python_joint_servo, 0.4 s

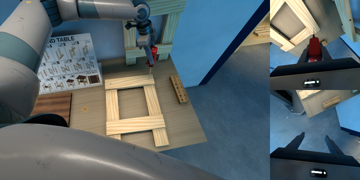R joints 112 70 -85 117 -71 108 -36, 466 -403 527, 0 1 -100, 100 -5 0, 94. L joints 83 34 -96 94 94 -65 -32, 633 92 251, -1 -33 -95, 100 0 -1, 42. Torso joints 804. Base. Head 19 60. Camera 120 20 793, 47 16 -87, 32 -95 0
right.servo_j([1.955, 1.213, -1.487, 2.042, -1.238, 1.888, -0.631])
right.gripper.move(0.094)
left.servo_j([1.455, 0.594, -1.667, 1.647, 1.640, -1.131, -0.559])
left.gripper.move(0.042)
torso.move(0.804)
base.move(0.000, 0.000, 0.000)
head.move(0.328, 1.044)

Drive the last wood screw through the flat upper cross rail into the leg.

left.servo_j([1.440, 0.589, -1.682, 1.642, 1.612, -1.127, -0.554])
left.gripper.move(0.032)
